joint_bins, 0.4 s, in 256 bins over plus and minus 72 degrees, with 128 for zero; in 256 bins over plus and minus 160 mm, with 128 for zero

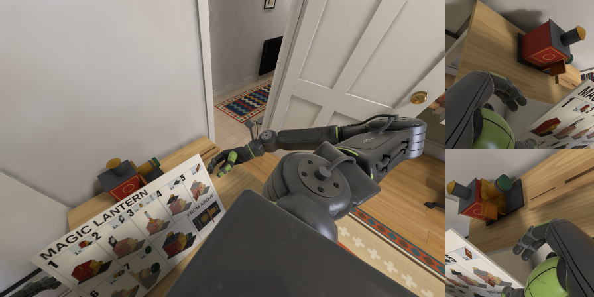R joints 97 117 -129 124 143 -34 14, 278 -290 962, 5 97 -22, 85 -16 -50, 44, tips 15 18 125, 23 77 125, 6 77 125, -10 40 66, -22 39 60. L joints -5 50 0 115 103 -64 47, 362 182 963, -29 -93 -21, -86 16 49, 45, tips 15 -17 125, 24 -77 125, 6 -77 125, -10 -40 66, -21 -39 59. Torso joints 445. Base. Head -52 47. Camera 71 -62 1414, 41 -54 -73, -79 -61 0

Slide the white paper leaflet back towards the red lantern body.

117 148 156 137 128 107 138 119 128 128 128 128 128 128 128 128 128 128 128 128 128 128 128 112 136 157 140 141 120 135 120 128 128 128 128 128 128 128 128 128 128 128 128 128 128 128 127 128 128 128 128 128
